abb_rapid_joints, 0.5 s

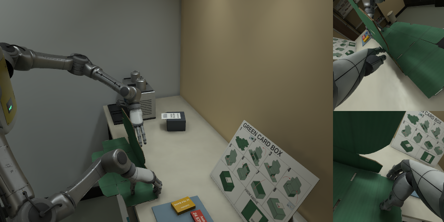R joints 17 39 -46 106 7 -64 72, 585 -219 838, 3 16 -99, 98 -17 1, 76, tips 10 -2 133, 25 93 136, 8 88 133, -11 97 131. L joints 60 46 -77 83 106 -49 -62, 636 168 870, 5 4 -100, 10 99 5, 36, tips 30 -105 101, 36 -148 111, 5 -165 110, -19 -156 105. Torso joints 842. Base. Camera 376 -1119 1651, 29 85 -43, 95 -32 -1
T_ROB_R: MoveAbsJ [16.5,39.0,-46.3,106.3,7.4,-63.8,71.6], vmax, fine, tool0;
T_ROB_R: g_MoveTo 76.2;
T_ROB_R: Set_thumb [10.1,-1.7,133.4];
T_ROB_R: Set_index [24.6,93.2,135.8];
T_ROB_R: Set_middle [7.9,88.2,132.6];
T_ROB_R: Set_ring [-11.1,96.6,131.0];
T_ROB_L: MoveAbsJ [59.7,46.1,-76.7,83.0,105.6,-48.9,-62.4], vmax, fine, tool0;
T_ROB_L: g_MoveTo 35.9;
T_ROB_L: Set_thumb [30.4,-104.6,101.1];
T_ROB_L: Set_index [35.9,-148.2,110.8];
T_ROB_L: Set_middle [4.6,-165.3,110.4];
T_ROB_L: Set_ring [-19.3,-156.2,105.2];
Set_torso [841.5];
Set_base [0.0,0.0,0.0];

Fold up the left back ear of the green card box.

T_ROB_R: MoveAbsJ [15.2,37.7,-46.4,104.0,4.7,-61.5,72.9], vmax, fine, tool0;
T_ROB_R: g_MoveTo 60.1;
T_ROB_R: Set_thumb [11.0,15.0,134.3];
T_ROB_R: Set_index [24.7,89.6,135.8];
T_ROB_R: Set_middle [6.9,93.9,135.6];
T_ROB_R: Set_ring [-11.2,96.8,131.0];
T_ROB_L: MoveAbsJ [51.3,37.8,-62.7,58.7,120.9,-55.5,-83.0], vmax, fine, tool0;
T_ROB_L: g_MoveTo 39.2;
T_ROB_L: Set_thumb [30.6,-104.7,101.2];
T_ROB_L: Set_index [29.7,-154.5,104.9];
T_ROB_L: Set_middle [5.4,-165.9,110.3];
T_ROB_L: Set_ring [-18.5,-156.1,106.1];
Set_torso [840.4];
